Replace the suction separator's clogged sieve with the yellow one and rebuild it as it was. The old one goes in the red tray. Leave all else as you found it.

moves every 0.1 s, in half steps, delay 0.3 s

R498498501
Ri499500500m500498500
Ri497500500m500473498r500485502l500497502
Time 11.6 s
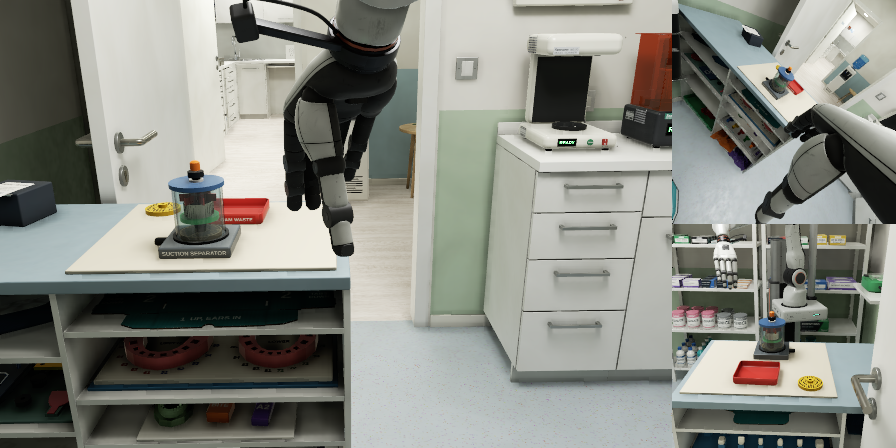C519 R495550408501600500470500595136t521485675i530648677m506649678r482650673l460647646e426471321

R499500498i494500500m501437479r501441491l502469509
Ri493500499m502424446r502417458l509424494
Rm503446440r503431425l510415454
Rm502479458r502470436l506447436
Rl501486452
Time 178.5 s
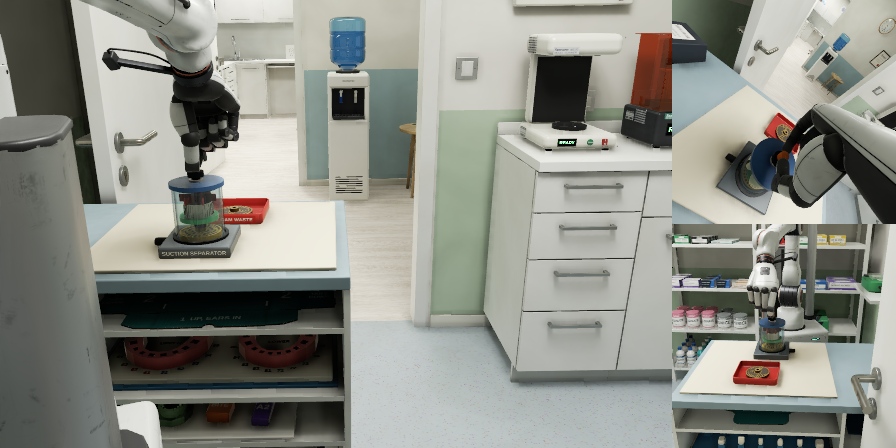C519 R437562511500600501496499600002t525550653i526582655m509564589r485561579l469559573e421484378

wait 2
R499492498t501508497i502492497
Rt500500499i500499500
R500492500t500499500i500501500
R500488500t500498499i500501499
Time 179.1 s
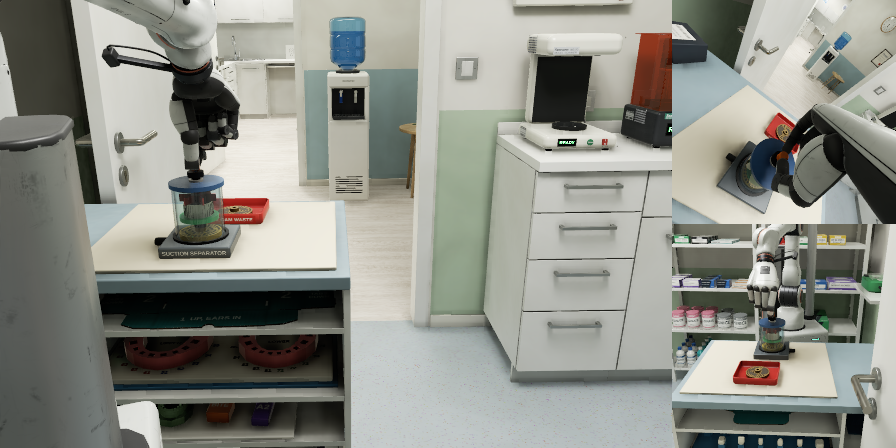C519 R437561511500600500496500600002t525550654i526583656m509564589r485561579l469559573e421484378

R501472498t500498500i500502499
R501456496t500497500i499504500m500500502r500499501l500499501
R501440487t500492500i499509500m500499508r500498506l501497504
R499434473t499487501i498513500m500499508r500498505l500499504
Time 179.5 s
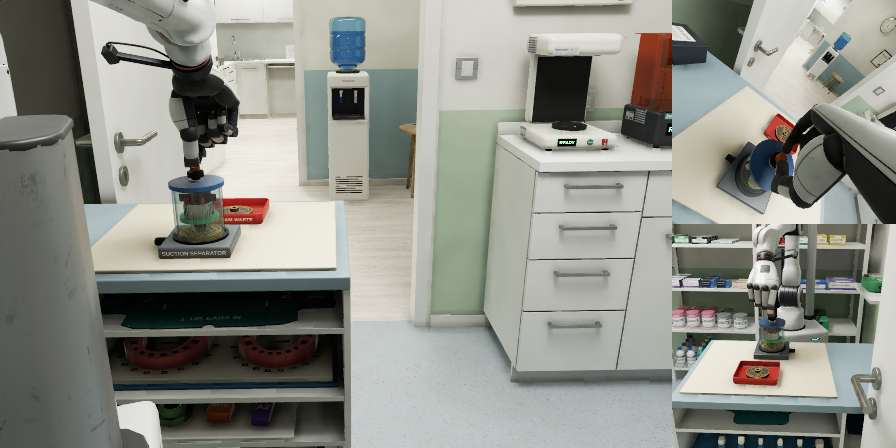C519 R437559511500600500496500600005t525548654i525584657m509564589r485561579l469559573e421484378

R500440446t498486502i498513501m500500509r500498509l501498507
R501454421i499508502m500500508
R502460406m500499507r500499507l501500504
R502466408r500500503l501500502
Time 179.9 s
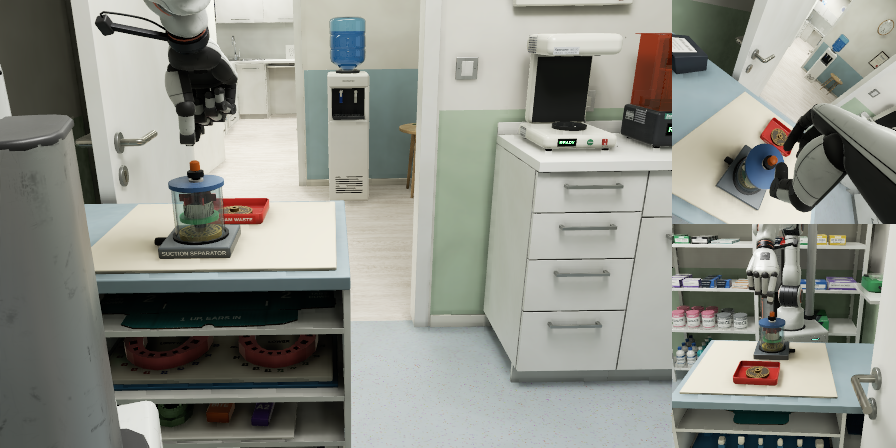C519 R437547508500600501496499600017t524540654i524594656m509563596r485559584l469557576e420484375

R502478437r500500503l501500502
R501492473m500500501l501500502
Rl501500502
hold
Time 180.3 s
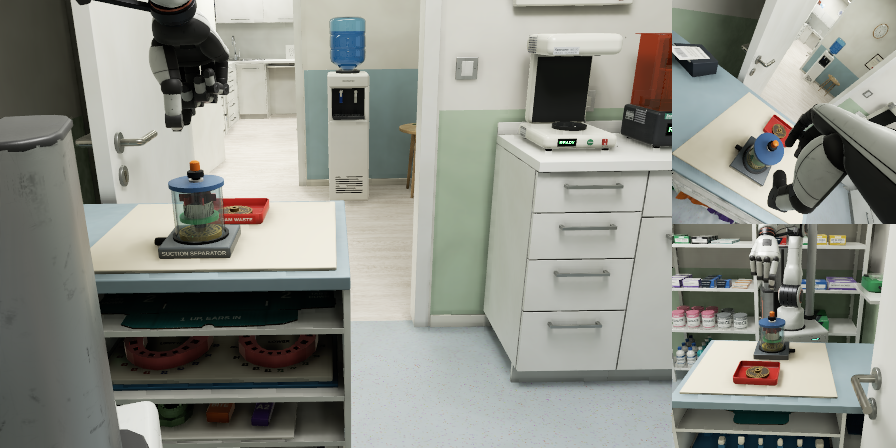C519 R437538490500600502496498600030t522531656i523602658m509562604r486557592l469556582e415488358

Rl500499501
hold
hold
hold
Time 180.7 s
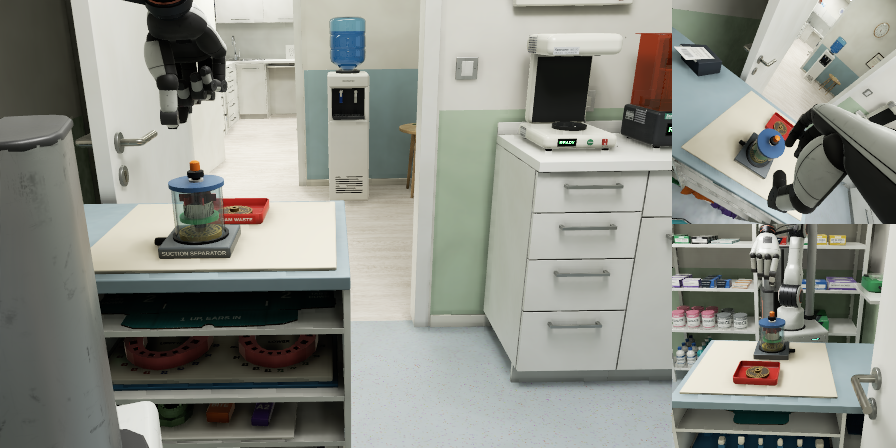C519 R437537486500600501496499600030t523531656i523602658m509562605r486557594l470556584e414488356

hold
hold
hold
hold
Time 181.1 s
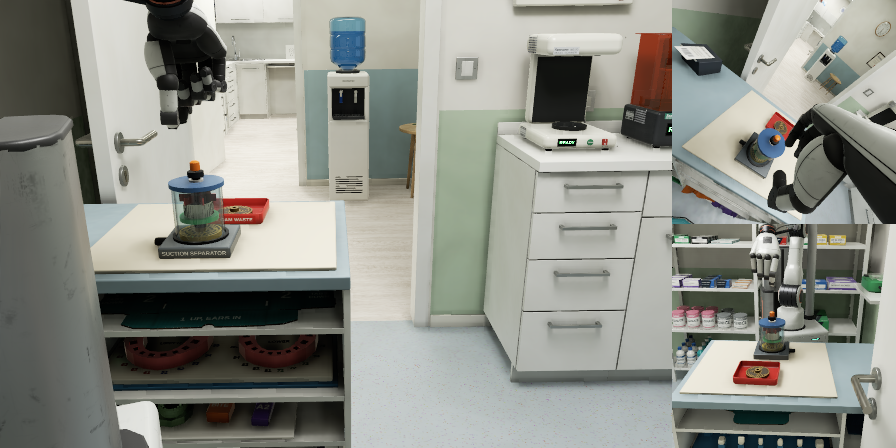C519 R437537486500600500496500600030t523531656i523602658m509562605r486557594l469555585e414488356

hold
hold
hold
hold
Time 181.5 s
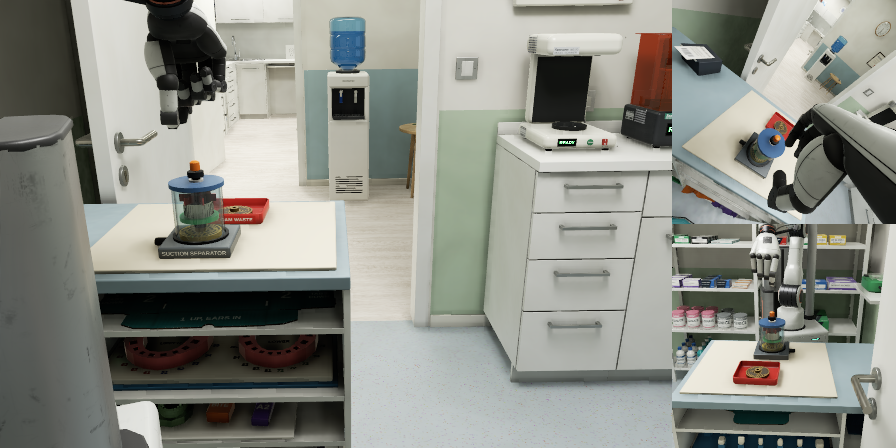C519 R437537486500600500496500600030t523531656i523602658m509562605r486557594l469555585e414488356

done
